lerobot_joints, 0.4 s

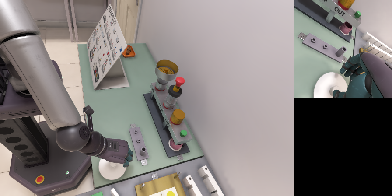R joints 70 24 4 109 53 38 -99, 331 -368 870, 0 1 -100, 99 -15 0, 38, tips 15 21 124, 21 74 125, 4 74 125, -12 74 121, -27 76 109. Torso joints 586. Base. Camera 258 -582 1476, 34 56 -75, 93 -31 19
{"j1.pos": 70.4, "j2.pos": 24.5, "j3.pos": 4.2, "j4.pos": 109.4, "j5.pos": 53.0, "j6.pos": 37.7, "j7.pos": -98.9, "grip.pos": 40, "thumb_x.pos": 15.3, "thumb_y.pos": 20.9, "thumb_z.pos": 124.4, "index_x.pos": 20.6, "index_y.pos": 74.3, "index_z.pos": 125.4, "middle_x.pos": 3.9, "middle_y.pos": 73.9, "middle_z.pos": 125.4, "ring_x.pos": -12.2, "ring_y.pos": 73.9, "ring_z.pos": 121.5, "little_x.pos": -27.4, "little_y.pos": 76.1, "little_z.pos": 109.3, "t1.pos": 585.7, "forward.pos": 0.0, "left.pos": 0.0, "turn_left.pos": 0.0}

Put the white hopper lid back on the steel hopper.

{"j1.pos": 73.3, "j2.pos": 25.8, "j3.pos": 5.7, "j4.pos": 108.7, "j5.pos": 52.2, "j6.pos": 37.9, "j7.pos": -100.2, "grip.pos": 39, "thumb_x.pos": 15.3, "thumb_y.pos": 20.7, "thumb_z.pos": 124.7, "index_x.pos": 20.6, "index_y.pos": 72.9, "index_z.pos": 125.7, "middle_x.pos": 3.9, "middle_y.pos": 73.1, "middle_z.pos": 125.6, "ring_x.pos": -12.2, "ring_y.pos": 73.7, "ring_z.pos": 121.5, "little_x.pos": -27.4, "little_y.pos": 76.2, "little_z.pos": 109.5, "t1.pos": 585.7, "forward.pos": 0.0, "left.pos": -0.1, "turn_left.pos": 0.0}
